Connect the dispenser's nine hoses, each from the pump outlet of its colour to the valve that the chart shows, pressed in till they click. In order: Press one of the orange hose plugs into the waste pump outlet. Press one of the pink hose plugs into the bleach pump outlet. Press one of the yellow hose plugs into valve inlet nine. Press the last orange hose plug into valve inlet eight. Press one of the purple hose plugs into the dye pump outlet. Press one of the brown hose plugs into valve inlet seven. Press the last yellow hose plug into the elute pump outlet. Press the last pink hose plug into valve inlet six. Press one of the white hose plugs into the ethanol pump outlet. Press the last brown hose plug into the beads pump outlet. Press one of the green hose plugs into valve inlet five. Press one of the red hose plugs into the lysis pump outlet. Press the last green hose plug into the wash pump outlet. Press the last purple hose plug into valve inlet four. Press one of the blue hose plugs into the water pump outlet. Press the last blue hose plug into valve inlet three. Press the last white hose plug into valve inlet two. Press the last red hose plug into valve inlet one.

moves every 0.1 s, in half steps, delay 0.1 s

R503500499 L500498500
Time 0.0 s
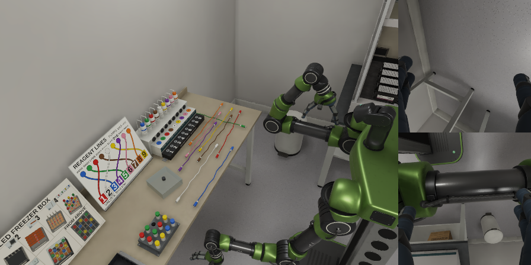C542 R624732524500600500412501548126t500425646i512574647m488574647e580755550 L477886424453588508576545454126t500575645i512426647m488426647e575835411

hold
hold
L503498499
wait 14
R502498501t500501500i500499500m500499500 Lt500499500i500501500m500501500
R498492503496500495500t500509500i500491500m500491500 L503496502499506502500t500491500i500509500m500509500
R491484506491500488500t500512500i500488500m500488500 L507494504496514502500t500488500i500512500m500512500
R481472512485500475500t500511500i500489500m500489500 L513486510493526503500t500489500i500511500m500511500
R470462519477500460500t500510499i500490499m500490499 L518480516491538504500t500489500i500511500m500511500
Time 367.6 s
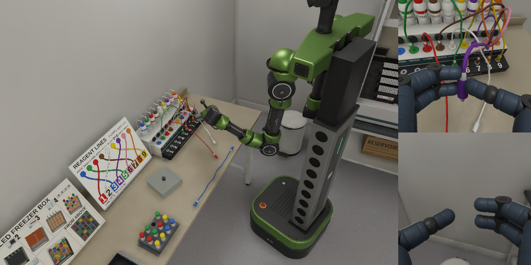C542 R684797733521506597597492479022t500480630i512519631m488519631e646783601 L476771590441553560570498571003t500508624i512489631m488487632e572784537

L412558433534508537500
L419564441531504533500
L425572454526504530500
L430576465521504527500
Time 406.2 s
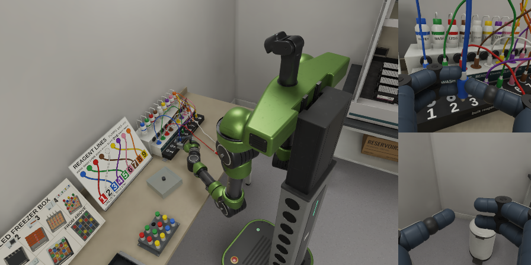C542 R614797642515507599599492485022t500480630i512519631m488519631e584783507 L447798575435501576576506565003t500508624i512489631m488487632e514784448

L470550566
L473540552
L479532539
L484522526
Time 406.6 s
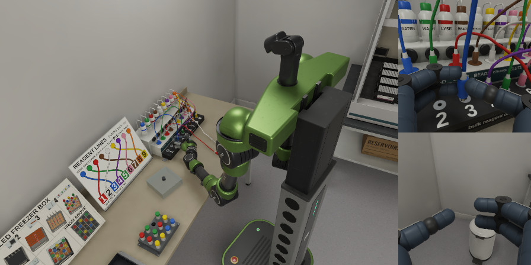C542 R614797642515507599599492485022t500480630i512519631m488519631e584783507 L442806586435500576576507565003t500508624i512489631m488487632e507781461

L489514514
hold
hold
hold
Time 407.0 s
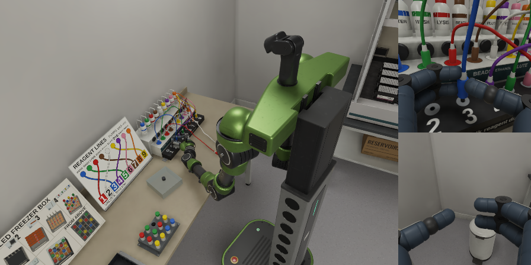C542 R614797642515507599599492485022t500480630i512519631m488519631e584783507 L439810590435501576576507565003t500508624i512489631m488487632e504779466

hold
L495506504
L491512511
L488516512
L489514510
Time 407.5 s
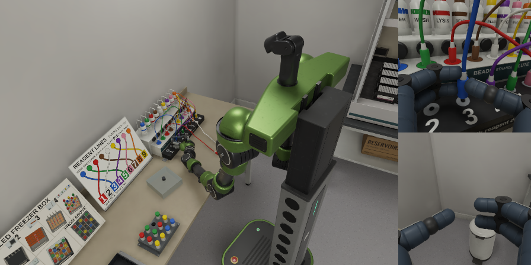C542 R614797642515507599599492485022t500480630i512519631m488519631e584783507 L439810591435501576576507565003t500508624i512489631m488487632e503778467

L491512506
L494510506
L496510502
L500510500
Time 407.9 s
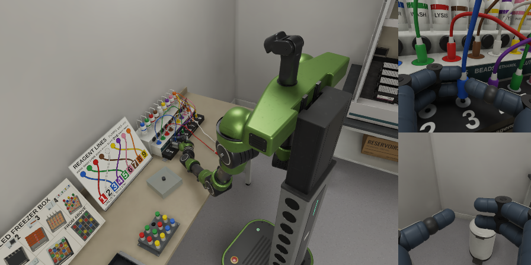C542 R614797642515507599599492485022t500480630i512519631m488519631e584783507 L437813592435501576576507565003t500508624i512489631m488487632e501777470

L501514498
L501518498
L499526497499500497500
L500532496
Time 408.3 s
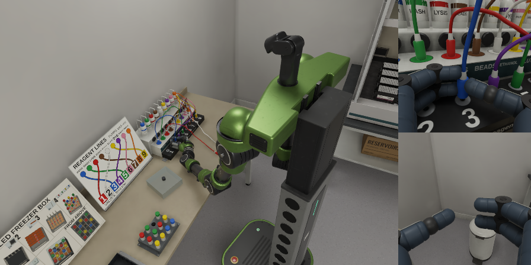C542 R614797641515506599599492485022t500480630i512519631m488519631e584783507 L437814593435500576576507565003t500508624i512489631m488487632e500776472

L500536496
L501540494
L500532496
L501530494t500485491
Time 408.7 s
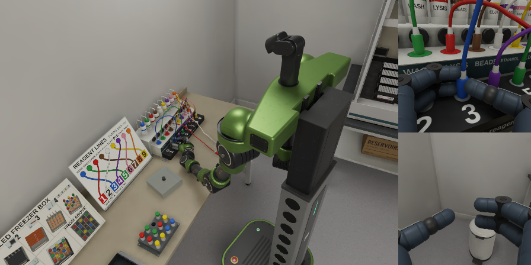C542 R614797641515506599599492485022t500480630i512519631m488519631e584783507 L437816593435500576576506565003t500508623i512489631m488487632e499775474

L501518494
L501508494
L501500494
L500494496
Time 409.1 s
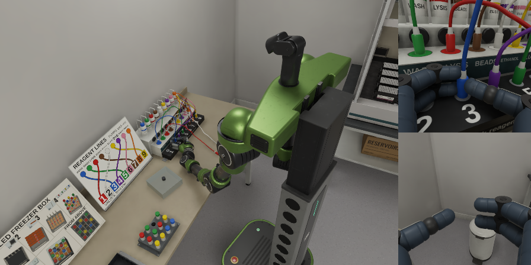C542 R614797641515506599599492485022t500480630i512519631m488519631e584783507 L437816593435501576576506565003t500508623i512489631m488487632e499775473

hold
hold
hold
hold
hold
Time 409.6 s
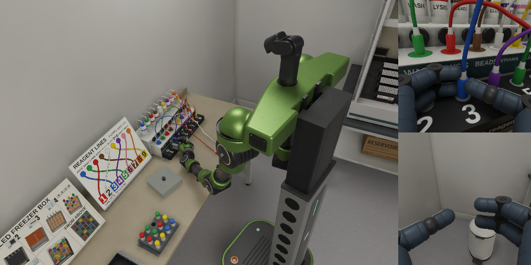C542 R614797642515507599599492485022t500480630i512519631m488519631e584783507 L437816593435502576576506565003t500508624i512489631m488487632e500776472

Lt500490495i500512491m500514490
Lt500502502i500501496m500503496
Lt500511506i500493499m500495499
Lt500512506i500492499m500494499
Lt500512505i500492500m500494499
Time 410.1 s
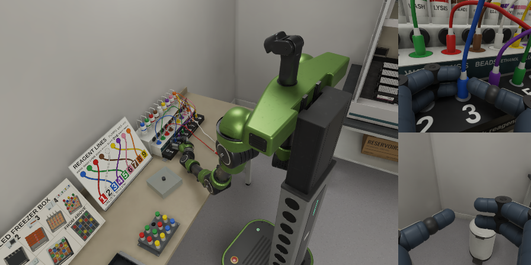C542 R614797642515507599599492485022t500480630i512519631m488519631e584783507 L437815593435502576576506565011t500513627i512486630m488485631e500776472

L501498498t500506502i500496501
Lt500501500i500499500m500499500
L502498497
L504498493
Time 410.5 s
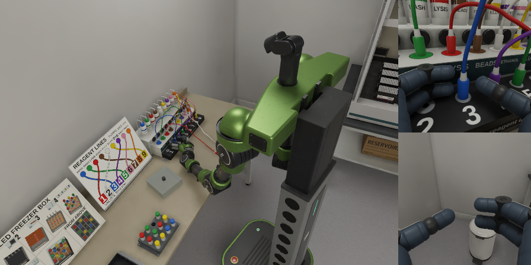C542 R614797642515507599599492485022t500480630i512519631m488519631e584783507 L437815593435502576576506565024t500521630i512480631m488480631e500776472

L508496491
L513490482
L520484475
L526474462
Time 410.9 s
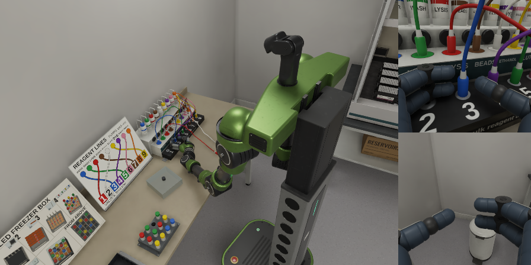C542 R614797642515507599599492485022t500480630i512519631m488519631e584783507 L438814591435502576576506565023t500521630i512481630m488481631e501777470

L530466450
L534454441
L538444434
L539438435501502498500
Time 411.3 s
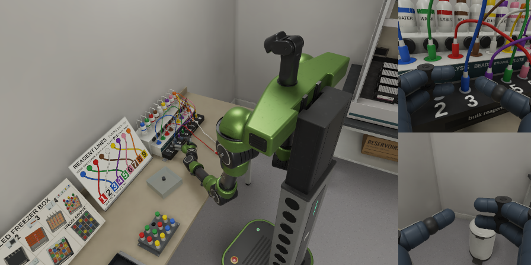C542 R614797642515507599599492485022t500480630i512519631m488519631e584783507 L443809584435502576576506565023t500521630i512481630m488481631e507781461

L543438440500506496500
L551444458498512487500
L560454482495518478500
L574470512487526467500
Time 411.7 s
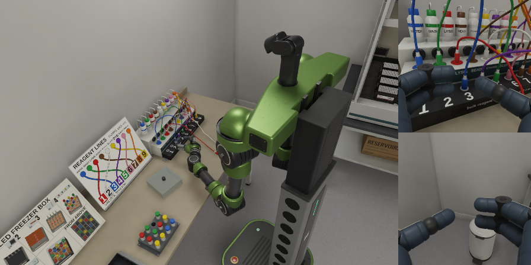C542 R614797641515506599599492485022t500480630i512519631m488519631e584783507 L450800576438505578579503562023t500521630i512481630m488481631e514784448

L585486537481534458500
L593500552472538450500
L597510559462538447500
L601518554452534445500
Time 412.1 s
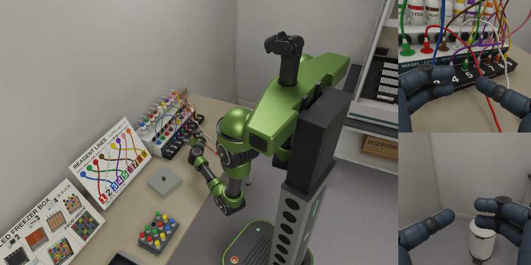C542 R614797642515507599599492485022t500480630i512519631m488519631e584783507 L464798582457526586588490547023t500521630i512481630m488481631e514784448

L599520548442530446500
L595522536434522451500
L591520527427516454500
L586520517422508460500
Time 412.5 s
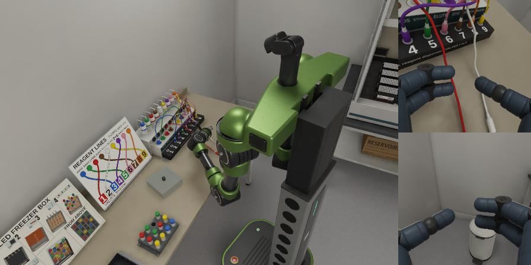C542 R614797642515507599599492485022t500480630i512519631m488519631e584783507 L480803590483561578590477538023t500521630i512481630m488481631e510781459

L578516510417502464500
L572510501415494470500
L566506496415488474500
L558506489418484481500
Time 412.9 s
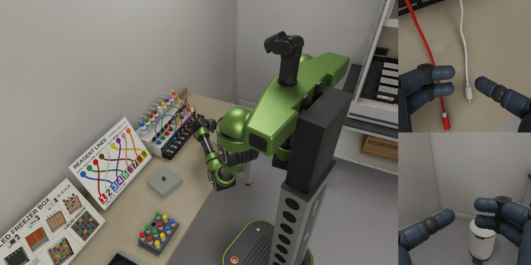C542 R614797642515507599599492485022t500480630i512519631m488519631e584783507 L493806591498590543586479547023t500521630i512481630m488481631e507776476

L550508486425482485500
L542518485438484490500
L532530486450486493500
L521542489467490496500
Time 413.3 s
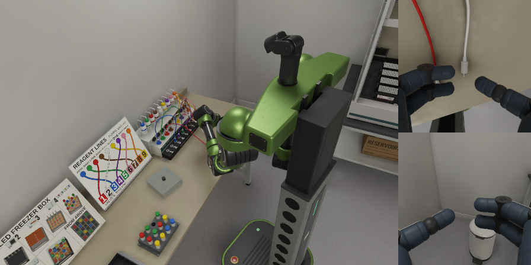C542 R614798642515507599599492485022t500480630i512519631m488519631e584783507 L501809588504600505580494560023t500521630i512481630m488481631e506768491

L512546491479494499500
L507542492
L503532495
L500520496
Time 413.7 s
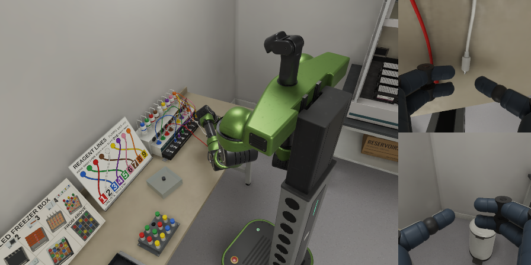C542 R614797642515507599599492485022t500480630i512519631m488519631e584783507 L503816587505600493578501563023t500521630i512481630m488481631e506764496

hold
hold
hold
hold
L500504500
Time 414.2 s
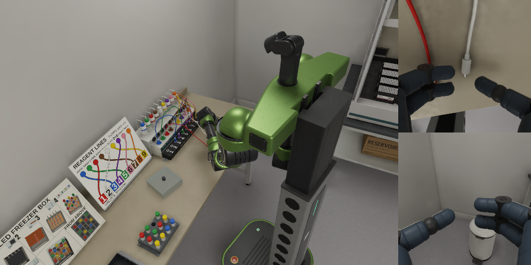C542 R614797642515507599599492485022t500480630i512519631m488519631e584783507 L503818587505600493578501563023t500521630i512481630m488481631e507764495

L500510500498498499500
L501520503
L501530503
L500538500
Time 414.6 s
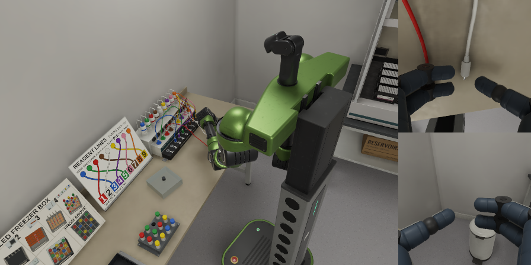C542 R614797642515507599599492485022t500480630i512519631m488519631e584783507 L503820587505600492577501563023t500521630i512481630m488481631e506764496

L501542498
L499540497
L499536497
L499528497
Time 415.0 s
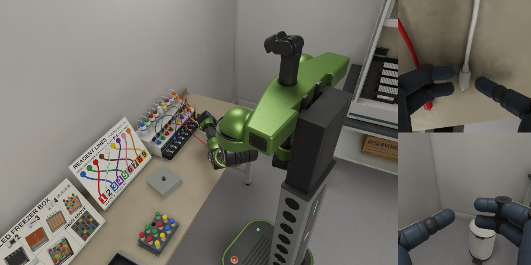C542 R614797642515507599599492485022t500480630i512519631m488519631e584783507 L503827588505600492577501563023t500521630i512481630m488481631e506763497

L501520498
L501512498
hold
hold
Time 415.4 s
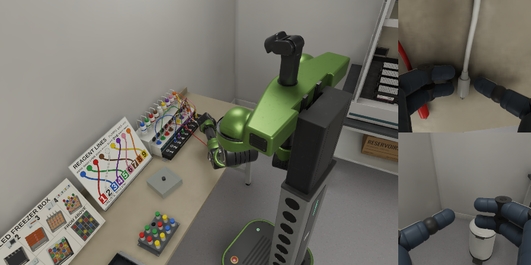C542 R614797641515507599599492485022t500480630i512519631m488519631e584783507 L504830588505600492577501563021t500519628i512481630m488481631e506763497

hold
Lt500498502i500504501m500504500
Lt500497502m500505500
Lt500497501i500505500m500505500
Lt500496501i500505500m500505500
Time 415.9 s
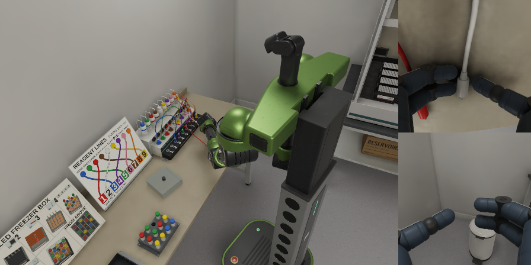C542 R614797642515507599599492485022t500480630i512519631m488519631e584783507 L504829588505600493577501563016t500517629i512484631m488484631e506763497

Lt500496501i500505500m500505500
Li500505500m500505500
Lt500502501i500505500m500500499
Lt500501501i500501500m500501499
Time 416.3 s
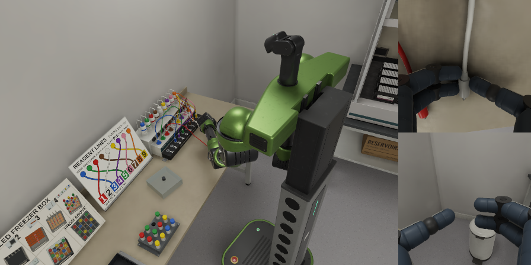C542 R614797642515507599599492485022t500480630i512519631m488519631e584783507 L504829588505600493577501563008t500514629i512489631m488488631e506763497

Lt500491495i500506496m500508495
Lt500483489i500512492m500515492
Lt500478483i500517489m500519488
Li500516490
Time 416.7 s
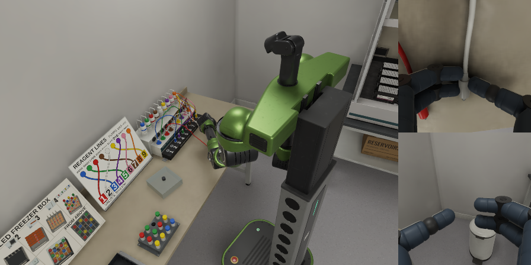C542 R614797642515507599599492485022t500480630i512519631m488519631e584783507 L503830588505600492577501563005t500512627i512490629m488489630e506763497

L500502496t500481485m500518489
L500494496t500482486
L500486496
L500474496
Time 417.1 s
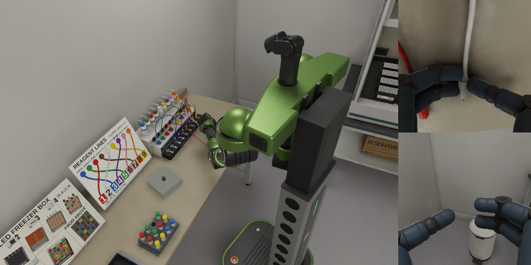C542 R614797642515507599599492485022t500480630i512519631m488519631e584783507 L503830588505600492577501563004t500511626i512490629m488489630e506763497

L499462497
L499456497
L499454497
L501460498
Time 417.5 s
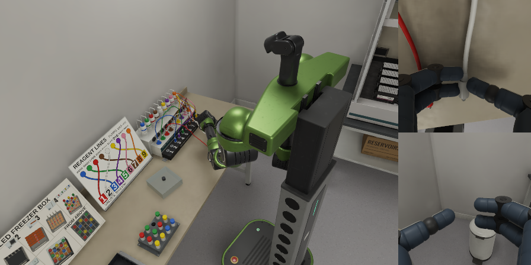C542 R614797642515507599599492485022t500480630i512519631m488519631e584783507 L503824588505600492577501563004t500511626i512490629m488489630e506763497

L501468498
hold
hold
hold
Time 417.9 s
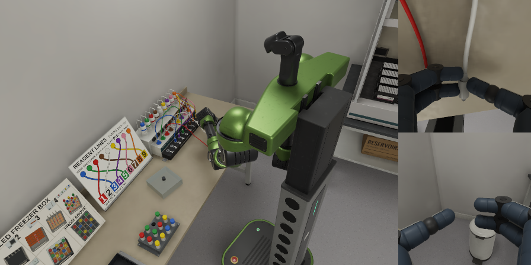C542 R614797642515507599599492485022t500480630i512519631m488519631e584783507 L503820588505600492577501563004t500511626i512490629m488489630e506763497

hold
hold
L499488497
L499478497
L498460499503500499500
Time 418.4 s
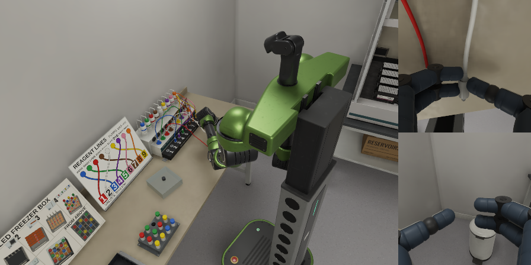C542 R614797642515507599599492485022t500480630i512519631m488519631e584783507 L503819588505600492577501563004t500511626i512490629m488489630e506763497

L497446498505500499500
L491438499513502501500
L483438497524504503500
L473452495541506506500
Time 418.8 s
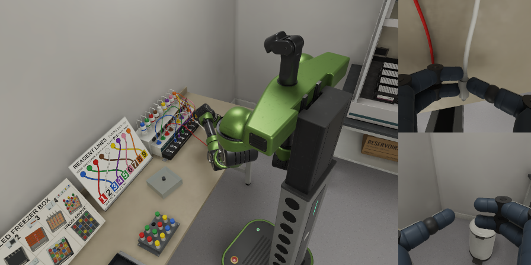C542 R614797642515507599599492485022t500480630i512519631m488519631e584783507 L503811588505600496578498563004t500511626i512490629m488489630e506764496

L463466492555508510500
L449480488568510515500
L438486486575508522500
L428488480580504530500
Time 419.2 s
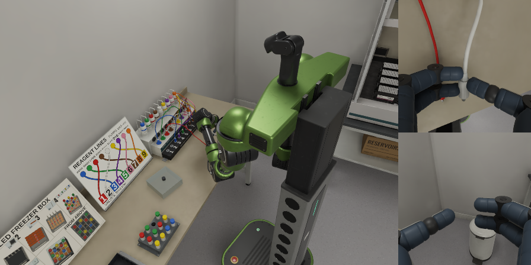C542 R614797642515507599599492485022t500480630i512519631m488519631e584783507 L496806588500597526581485557004t500511626i512490629m488489630e506771485

L420484475581500535500
L410478464580494542500
L400474456578488549500
L393470445572480555500
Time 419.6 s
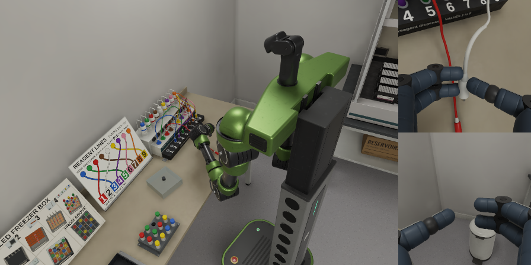C542 R614797642515507599599492485022t500480630i512519631m488519631e584783507 L483803585484575564585477548004t500511626i512490629m488489630e509780465

L389466433564472560500
L385464419554464565500
L388466411546460567500
L395474415534458563500
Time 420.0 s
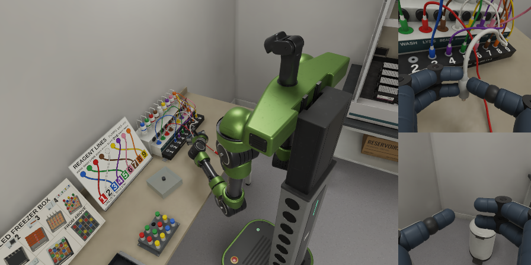C542 R614797642515506599599492485022t500480630i512519631m488519631e584783507 L464797576454539580583487554004t500511626i512490629m488489630e515784447

L404488428524460557500
L415508455514466546500
L424526487507474535500
L434542523504482521500
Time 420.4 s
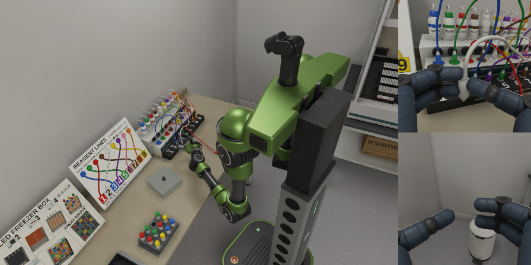C542 R614797641515506599599492485022t500480630i512519631m488519631e584783507 L448795565431511571572501569004t500511626i512490629m488489630e519784439

L444552550
L450556563501496505500
L456554565
L462546554
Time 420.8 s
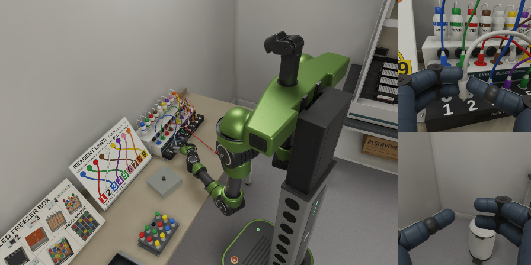C542 R613797642515507599599492485022t500480630i512519631m488519631e584783507 L439803573426505567568505574004t500511626i512490629m488489630e514784448

L471536541
L480524525
L486516515
hold
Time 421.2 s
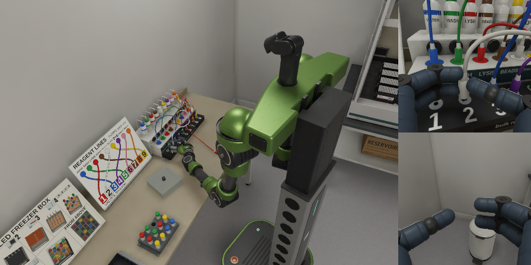C542 R614797642515507599599492485022t500480630i512519631m488519631e584783507 L434809579426505567567506574004t500510625i512490629m488489630e508782458

hold
hold
hold
L497504505498500499500
L493510512496500500500
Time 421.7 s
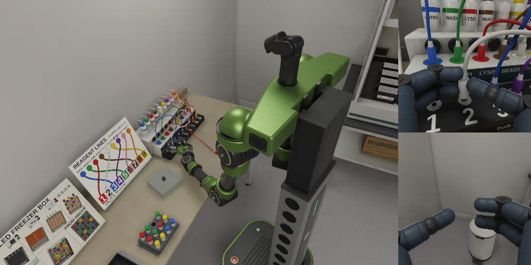C542 R614797642515507599599492485022t500480630i512519631m488519631e584783507 L433810580426505567568506574004t500510625i512490629m488488630e507781459

L490514513
L491514511
L490512508
L492510505
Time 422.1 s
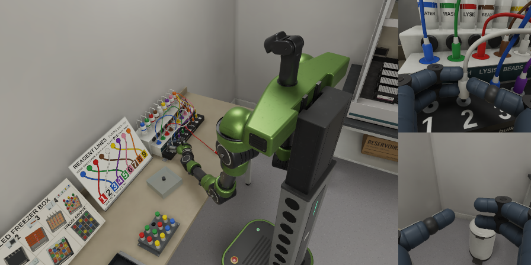C542 R614797642515507599599492485022t500480630i512519631m488519631e584783507 L432812582426506567568507573004t500510625i512490629m488488630e505780462

L496510502
L498510499
L501514498
L499520497
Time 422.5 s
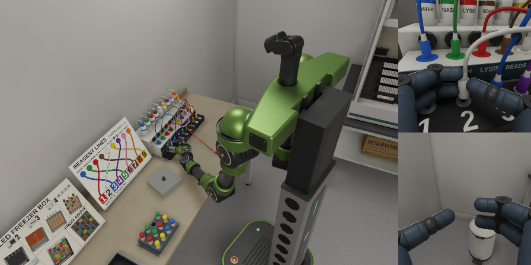C542 R614797641515506599599492485022t500480630i512519631m488519631e584783507 L431813583426506567568507573004t500510625i512490630m488488630e504780464

L500528496
L500534496
L500538496
L500538496
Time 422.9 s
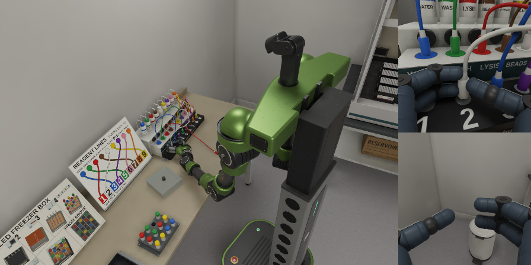C542 R614797641515506599599492485022t500480630i512519631m488519631e584783507 L431815583426506567568507573004t500510625i512490630m488488630e503779465

L500534496
L500532496
L500520496t500483489
L500508496
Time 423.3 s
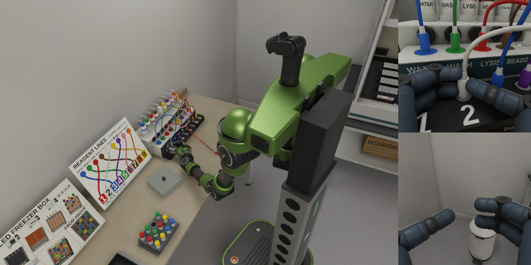C542 R614797641515506599599492485022t500480630i512519631m488519631e584783507 L431816583426505567568507573003t500509624i512490630m488488630e502779466

L500500496
L499496497
L499496497
hold
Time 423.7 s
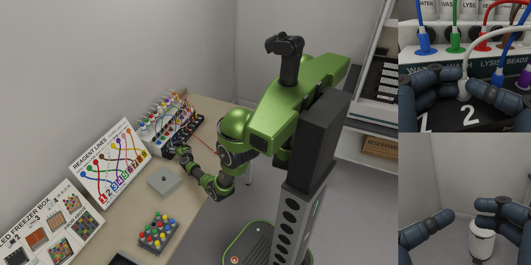C542 R614797641515507599599492485022t500480630i512519631m488519631e584783507 L431816583426507567568507573003t500509624i512490630m488488631e503779464

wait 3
Lt500485491i500515491m500517490
Lt500494498i500506496m500508495
Lt500506503i500495500m500497499
Lt500510505i500491501m500493500
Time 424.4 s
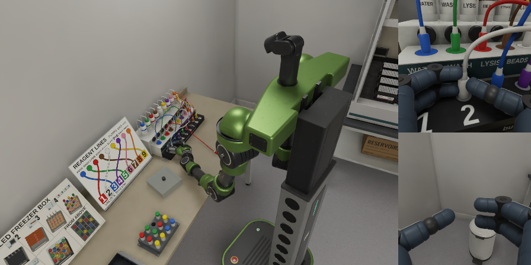C542 R614797642515507599599492485022t500480630i512519631m488519631e584783507 L431816583426507567568507573004t500510625i512489630m488488631e504779464

Lt500511504i500491500m500493499
Lt500510504m500494500
L501498498t500504501i500498500m500497500
Lt500499500m500499500
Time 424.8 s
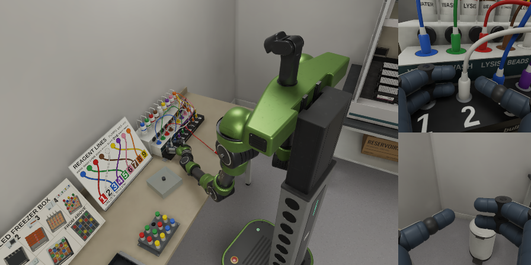C542 R613797642515507599599492485022t500480630i512519631m488519631e584783507 L431815583426507567568507573024t500522630i512481630m488481630e503779464

L505498496t500498499
L507496492m500501500
L512492488
L519486481
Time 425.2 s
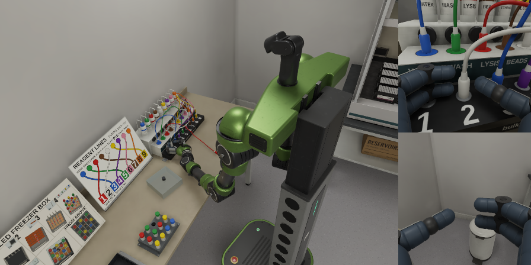C542 R614797642515507599599492485022t500480630i512519631m488519631e584783507 L432815582426507567568507573022t500520629i512481631m488481630e504780464

L527478472
L535470458
L541458448
L543446440
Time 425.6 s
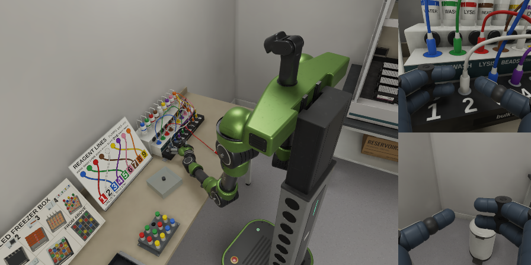C542 R614797642515507599599492485022t500480630i512519631m488519631e584783507 L436812578426507567568507573022t500520629i512481631m488481630e507781458

L548438436501502498500
L551434435501504494500
L556438443501508487500
L562446456499514478500
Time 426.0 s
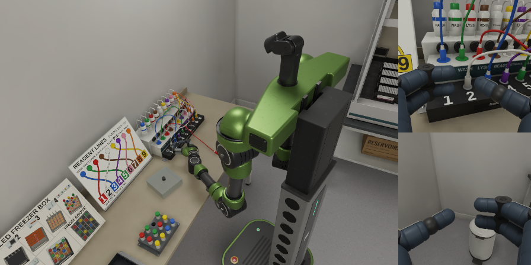C542 R614797642515506599599492485022t500480630i512519631m488519631e584783507 L443803568427508568569506572022t500520629i512481631m488481630e515784446

L568458473496520467500
L574472489490526454500
L581484502484530446500
L585496510475532441500
